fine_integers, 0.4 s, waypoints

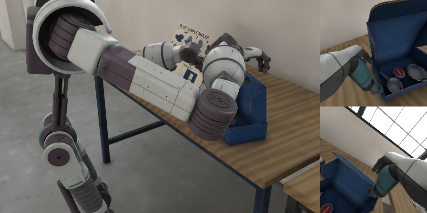R 734 -37 1085, 36 10 -93, 89 25 38, 65, tips 22 16 153, 30 101 154, 6 101 155. L 680 166 900, 1 -41 -91, -100 -1 0, 61, tips 23 -2 154, 22 -113 155, 9 -54 91. Base. Camera -28 -1406 1741, 22 86 -47, 97 -26 -2
73432,-3738,108546,17321,22946,4481,6486,2166,1573,15291,2958,10091,15448,579,10108,15456,68009,16579,89991,20008,-19814,4315,6145,2303,-196,15357,2167,-11343,15461,882,-5420,9108,0,0,0

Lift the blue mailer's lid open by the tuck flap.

73515,-3792,108350,17326,22957,4474,6527,2047,1537,15298,2953,10055,15448,582,10072,15452,67852,16709,90039,20015,-19831,4279,6539,2148,139,15350,2111,-11696,15448,883,-5421,9165,-9,-6,-2
